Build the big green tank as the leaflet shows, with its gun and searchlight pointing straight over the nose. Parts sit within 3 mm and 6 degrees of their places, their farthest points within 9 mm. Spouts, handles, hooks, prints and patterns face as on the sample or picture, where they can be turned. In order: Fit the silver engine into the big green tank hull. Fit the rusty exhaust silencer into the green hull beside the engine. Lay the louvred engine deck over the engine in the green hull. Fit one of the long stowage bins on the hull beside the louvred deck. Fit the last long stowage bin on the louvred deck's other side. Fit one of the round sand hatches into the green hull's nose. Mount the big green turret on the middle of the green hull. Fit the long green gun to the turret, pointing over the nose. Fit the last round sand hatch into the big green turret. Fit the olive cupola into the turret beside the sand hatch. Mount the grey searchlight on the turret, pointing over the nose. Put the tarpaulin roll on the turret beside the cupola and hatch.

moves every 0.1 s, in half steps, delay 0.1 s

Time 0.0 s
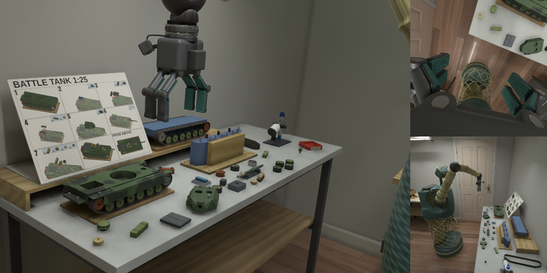C515 R488545449500600499555500584112e595451493

hold
R500494500
R500482500e500482500
R500464500e500464500
R501452498e501454498
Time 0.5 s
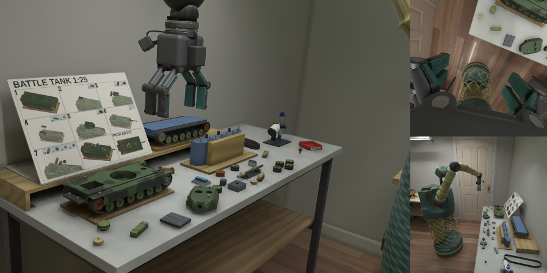C515 R488541449500600499554500584112e595447493

R501450498e501456498
R500452500e500458500
R500458500e500458500
R500464500e497460500
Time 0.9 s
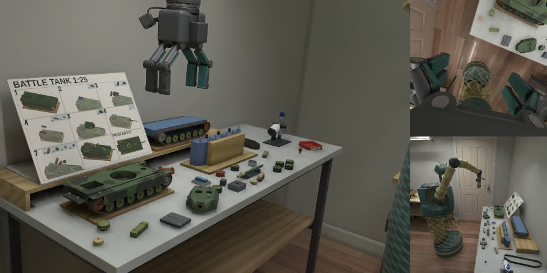C515 R488531449500600499554500584112e596437492

R500476500e496466502
hold
hold
hold
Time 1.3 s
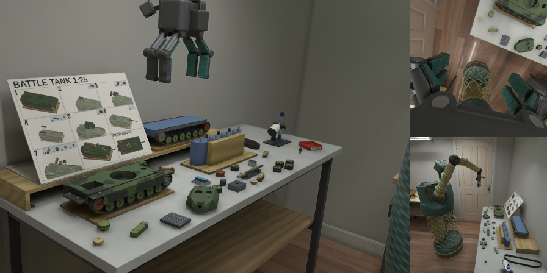C515 R489528449500600499554500584112e595433493

R500498497
hold
R500494500
R500482500
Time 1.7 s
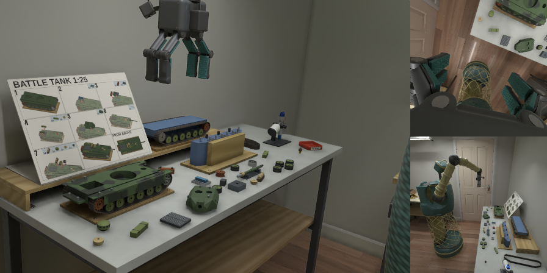C515 R488528448500600500554500584112e595433492

R501478511500500500496
R505486535
R509506562502500501490
R511536581e515514548
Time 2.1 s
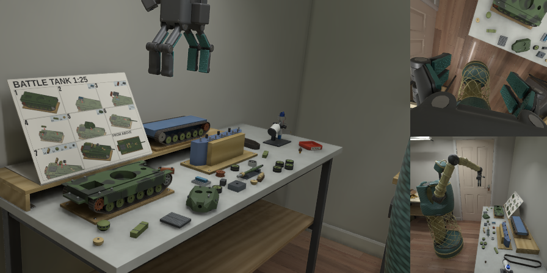C515 R489525454500600500555500584106e597433494

R512558587500502500494e508522556
R510566589e507524555
R510564589501502498494e507522552
R512562587
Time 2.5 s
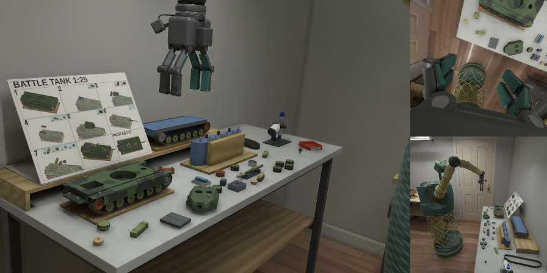C515 R492539475500600500555500583087e600438508

R513564588500500500494
R512566590
R512566590502502501494e505530551
R512564587e505532551
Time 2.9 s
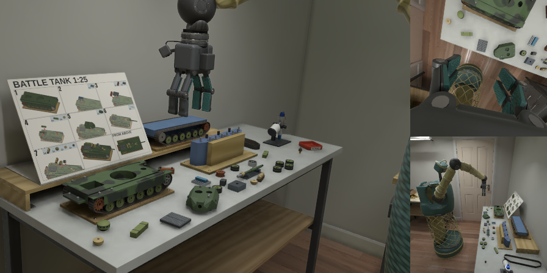C515 R494553495500600500556501583073e601444519

R512564587500500500494e503532547
R512564590e503534544
R510564589503502500494e503536544
R512564587
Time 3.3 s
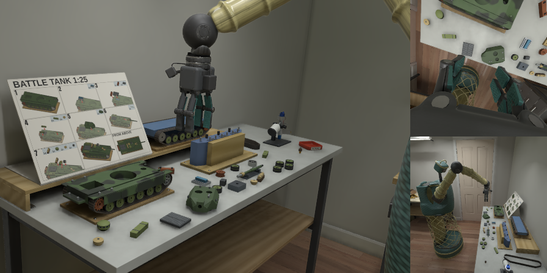C515 R497567514500600500556500583059e602452530

R512564587500502500495
R512564587
R512564590502500501493e503542544
R512564587e503544544
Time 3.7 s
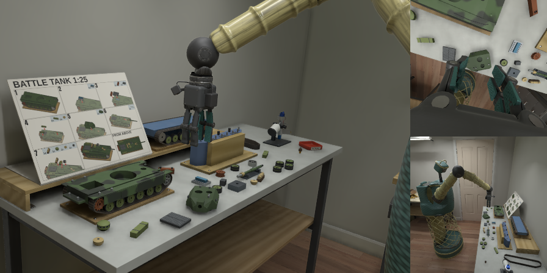C515 R499581533500600499557501582045e603461539

R512564587503502500495e501546542
R510564589e500546538
R510564589500500500494
R513564588
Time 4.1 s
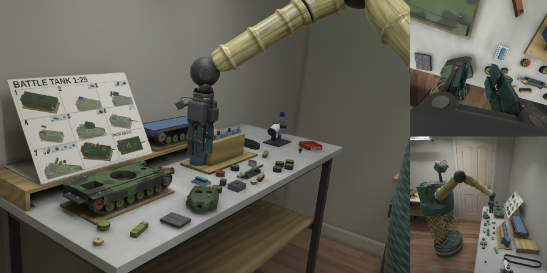C515 R502596553500600500557500582033e603472549

R511564581502502501496
R508566569e494548529
R505558545e494542523
R502542520
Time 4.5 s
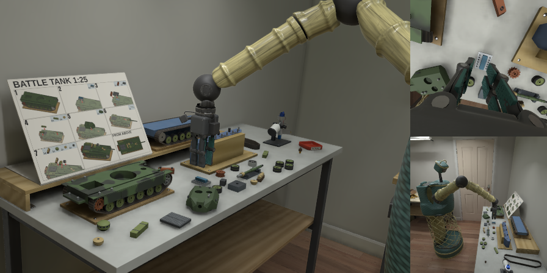C515 R504610568500600499558500581029e602482555

R500524503
hold
hold
hold
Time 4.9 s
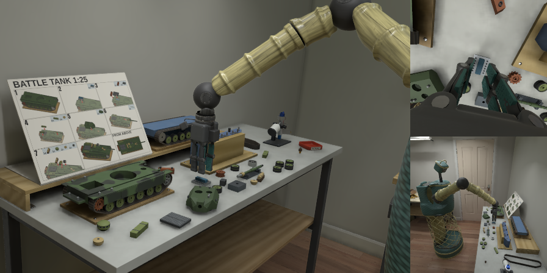C515 R504613568500600500558500581029e601483555

R500500500
hold
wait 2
R503508500500498500500
R504518501500498500497
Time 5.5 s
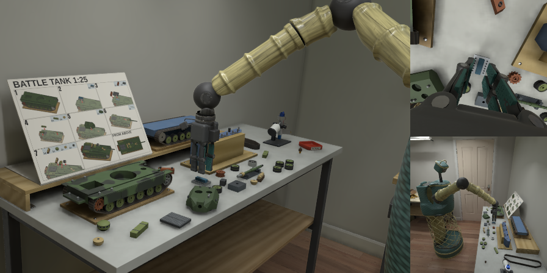C515 R504613568500600500558500581029e601484556

R504528501500498500500
R503530503500498500500
R502526501
R500518500
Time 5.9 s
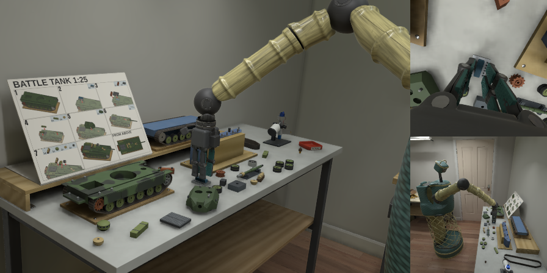C515 R505619569500600500557500582026e599487556

R500510497
hold
hold
hold
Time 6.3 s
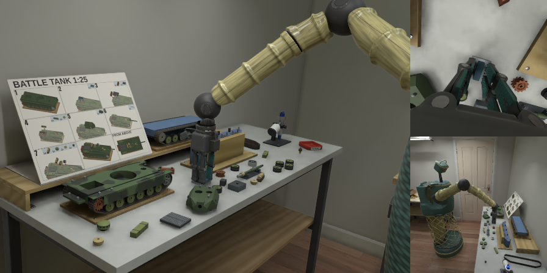C515 R505621569500600500557500582026e598487556

hold
R500498500500500500485
hold
hold
hold
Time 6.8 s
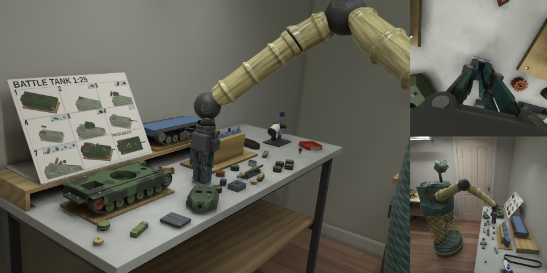C515 R505621569500600500557500582014e598487556

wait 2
R500488497
R500474497500498500500e512492502
R494448495500496500500e517482498
R485430487500492500500e513472490
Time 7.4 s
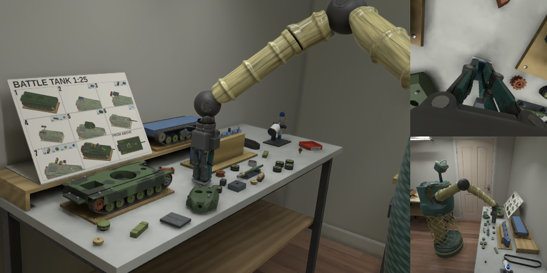C515 R505617568500600500556500583014e601485556

R466424469500480500500e498472483
R448432453501470498500e482482480
R439446448501464498500
R438460447498462499500
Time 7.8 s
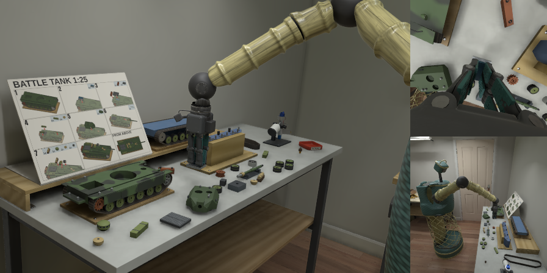C515 R496602561500600501541500591014e598480552

R438470447500462500500
R438478447500464500500
R437486444500464500500e454516483
R438492447500462500500e455522486
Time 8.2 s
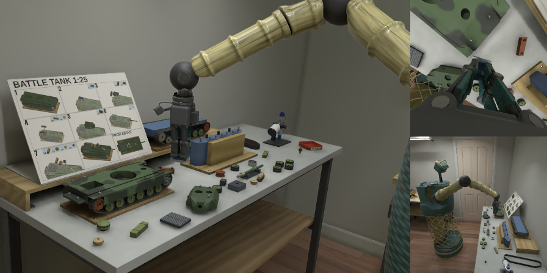C515 R483596550501600500514500599014e588482548

R436496448500462500500e453520482
R439498445500464500500
R437498444499464502500
R437498444499462502500
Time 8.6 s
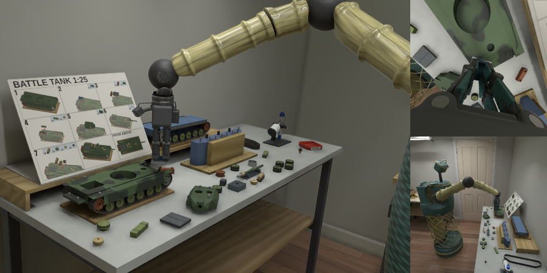C515 R469595538501600500486500599014e577486543

R438496447500462500500e451526475
R438498447500464500500
R438498447500464500500
R438498447500462503500
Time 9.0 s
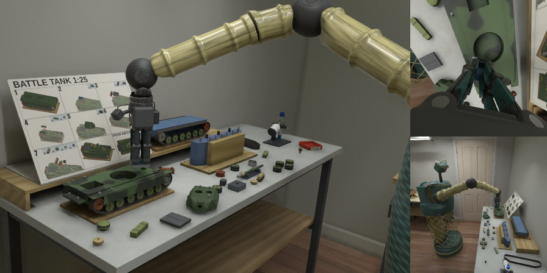C515 R457595528501600500462501593014e568490538

R438496447500462503500e451528468
R439498448500464500500e451532465
R438498447500464500500e449532461
R438500447502464501500e450532459
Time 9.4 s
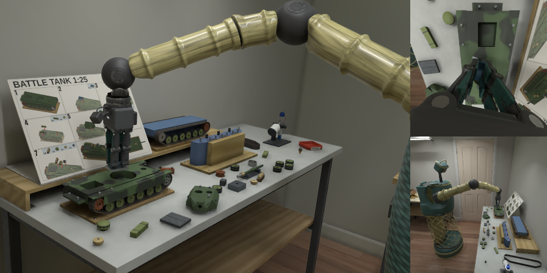C515 R444594516501600500438501579014e557497531

R447510451502468501500
R456520462499474502500
R474526478499484502500
R491524492
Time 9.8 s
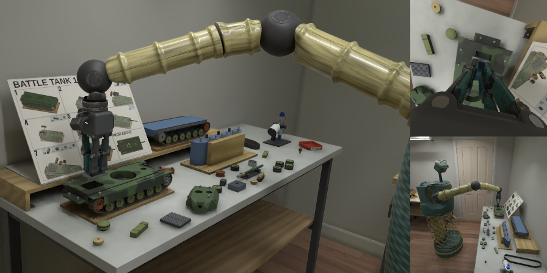C515 R432597505501600500420501560014e546505521

R501514498
R503504500
hold
hold
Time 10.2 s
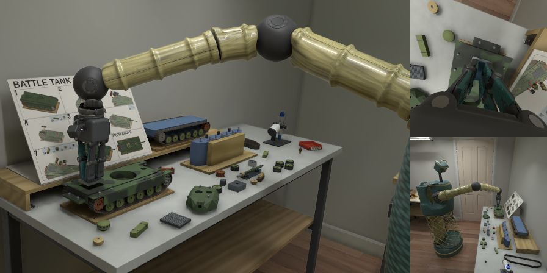C515 R431600505500600500420500559014e546506522

hold
R500500503
R499502507
R499506507
R499510504500502500500
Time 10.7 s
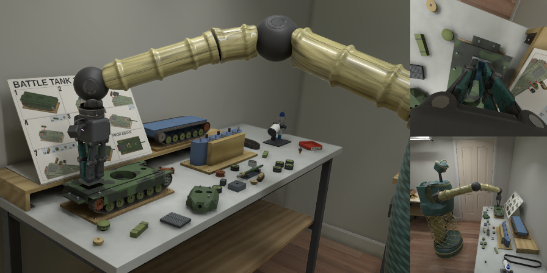C515 R431601506500600500420500559014e546507522

R499510502
R500508500
R500508500
R501508498
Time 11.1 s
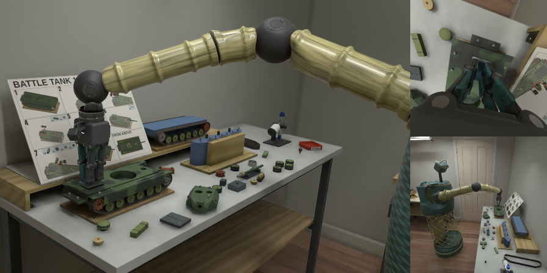C515 R431603506500600500420500560014e545508522

R501510498
R500512497
R498516499
R498512499
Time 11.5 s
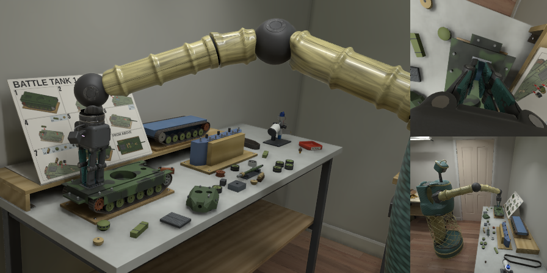C515 R431605506500600500420500560014e545509522

R500510497
R500512497
R498512499
R498512499
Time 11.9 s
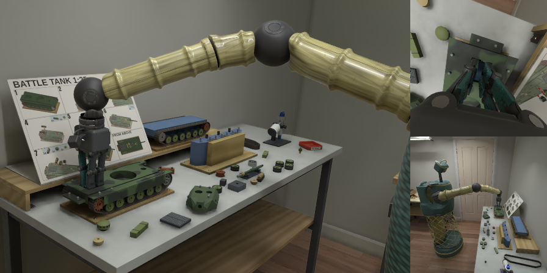C515 R431608506500600500420500560014e544510522

R500510497
R500508497
Re500506503
hold
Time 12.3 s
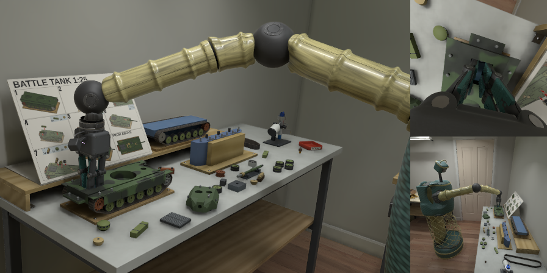C515 R431609506500600500420500560014e544511522

hold
R500500500
hold
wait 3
R498500499500500500504
